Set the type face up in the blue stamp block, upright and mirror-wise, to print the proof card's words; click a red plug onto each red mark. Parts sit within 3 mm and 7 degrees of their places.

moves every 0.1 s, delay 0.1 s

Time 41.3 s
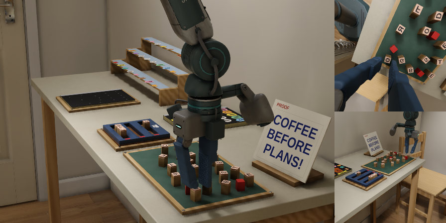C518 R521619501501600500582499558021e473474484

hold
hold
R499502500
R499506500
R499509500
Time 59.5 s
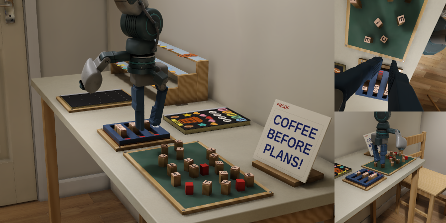C518 R490613564500600501409500460021e450474520

R519499440500502500500
R519499440
R519501440499501500500
R519503441
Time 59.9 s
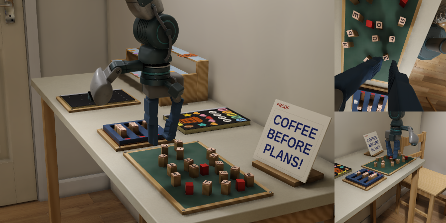C518 R499613538500600501408500461021e458469506

R517506446499501499500
R514508453499502500500
R510509466
R506508478
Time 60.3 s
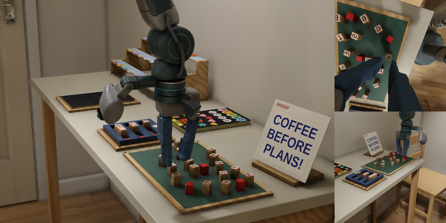C518 R505616519500600501407500463021e463469497

R503505490499500499500
R500502497
hold
hold
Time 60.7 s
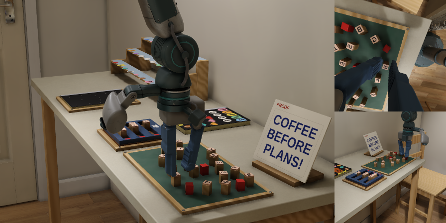C518 R507619515500600501407500463021e466471494

R499499500
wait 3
R498499501
hold
R498499501
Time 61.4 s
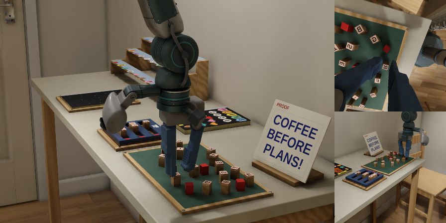C518 R507619515500600500407500463021e466471494

hold
hold
R499503500
R499507500
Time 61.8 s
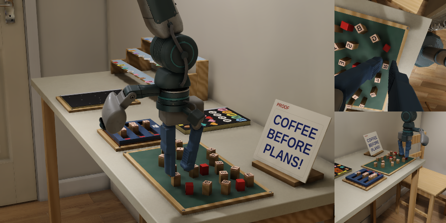C518 R506620515500600500407500463021e466472495

R499509500
R499509500
R500507500
R500505501500500500491
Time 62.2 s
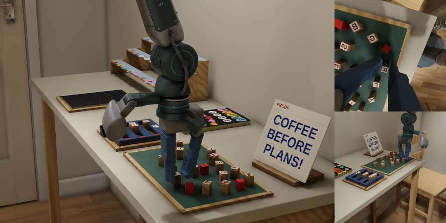C518 R507624515500600500407500463021e469475496

hold
R500499500
hold
hold
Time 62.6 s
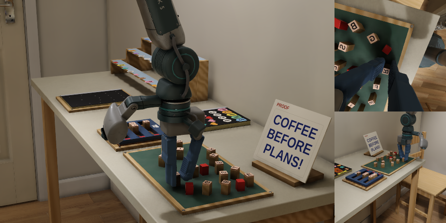C518 R507625515500600500407500463015e469476496

hold
R498496500500500500496
R498484500
R499473501500501499500
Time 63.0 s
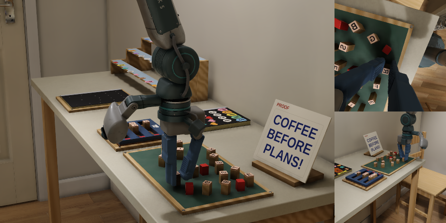C518 R507622515500600500407500463015e468474495

R497475506500505500500
R494483512500512500500
R492488524500523500500
R488490535500534500500
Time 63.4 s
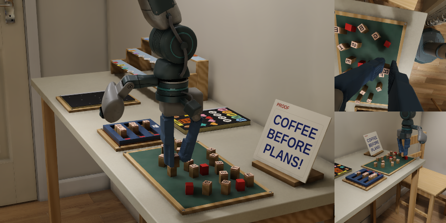C518 R506615519501600500403501476015e464469495

R485493545500542500500
R484496550501547500500
R483498552501550500500
R483498552501551500500
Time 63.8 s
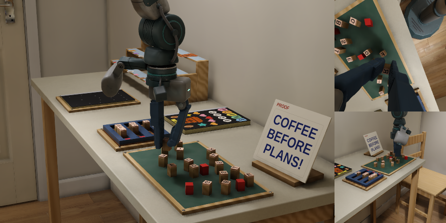C518 R499612539501600500409501540015e458469505

R483498553501551500500
R483499552501551500500
R483499552501550500500
R484499552501550499500
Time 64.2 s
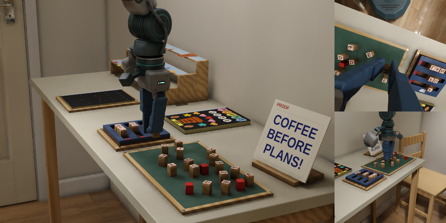C518 R491612565500600499472501596015e450475520

R483499551501551499500
R483499552501551500500
R484498552501551500500
R484499550501550499500
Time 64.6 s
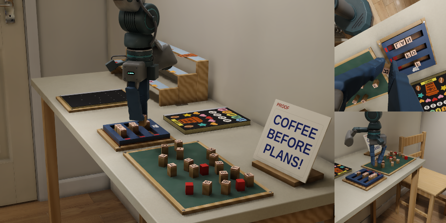C518 R484612586500600499539501592015e446480529

R485502545501545499500
R487505539501538500500
R492507527501527500500
R495506516501517499500
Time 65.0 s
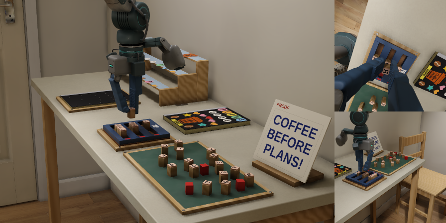C518 R478614606500600499588500548015e440492540

R498504506501508500500
R499501500501502500500
R500500498
hold
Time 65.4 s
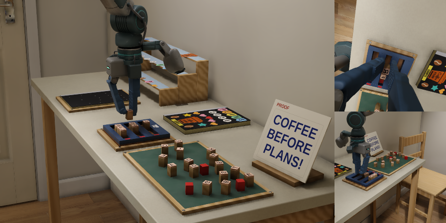C518 R477616608500600500591500542015e440494541

hold
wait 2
R501498497
hold
R501498498
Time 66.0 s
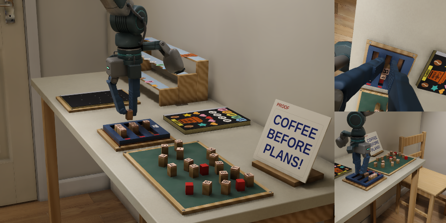C518 R477616607500600500591499542015e440494541

hold
hold
hold
R500501499
R500503499
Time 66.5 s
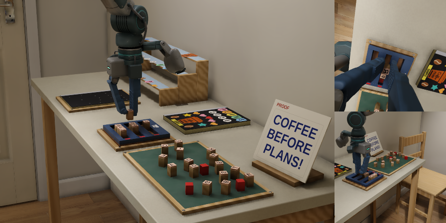C518 R478616607500600500591499542015e440494541

R500504499
R500504498
R500504498
R500504498
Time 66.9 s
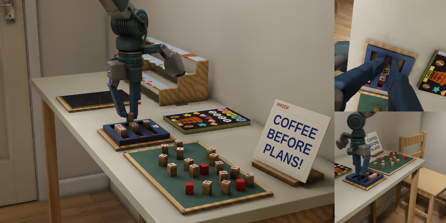C518 R478618607500600500591499542015e440496541

R500504499
R499505499
R499505499
R500504498
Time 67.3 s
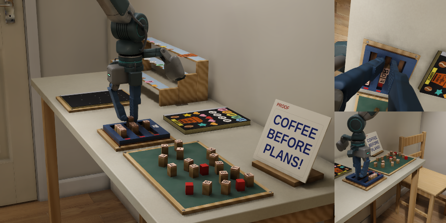C518 R478621607500600500591500542015e441497542

R500503498
R500502498
hold
hold
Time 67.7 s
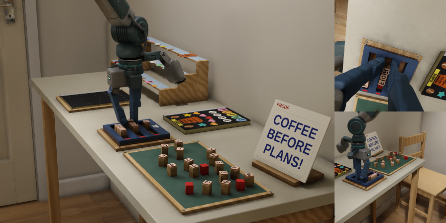C518 R478623607500600500591499542015e441499542

R500498499500500500510
R500498499500500500506
hold
hold
hold
